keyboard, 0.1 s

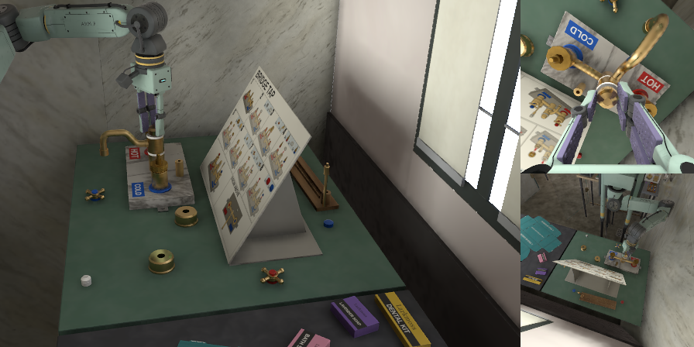R -235 557 1299, 0 100 0, -71 0 71, 30. Base. Camera 1456, 1 46 89, 100 -2 0

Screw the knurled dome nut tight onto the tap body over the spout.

> e12 x10
